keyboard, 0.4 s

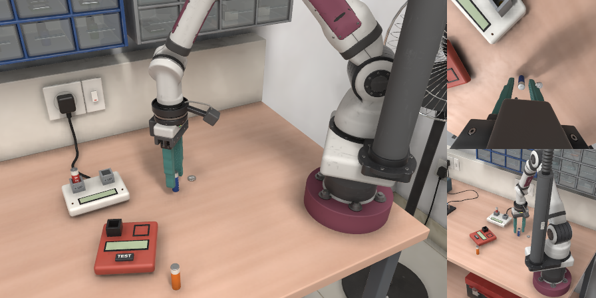R -95 529 707, 0 100 0, 29 0 96, 32. Camera 567, 1 55 84, 100 -1 0

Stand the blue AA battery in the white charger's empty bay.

> x32
